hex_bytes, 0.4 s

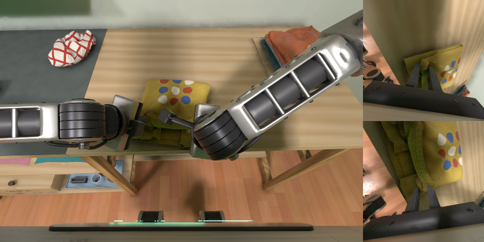R 42 413 234, -6 85 53, 12 -52 85, 20. L -110 413 249, 21 85 49, 32 -53 78, 20. Base. Head 0 58. Camera 1255, 0 85 53, 100 0 0

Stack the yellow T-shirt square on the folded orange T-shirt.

80F6FF6BCAB180C86CD0C7B87136B7AAA7717D4D09800800800800800
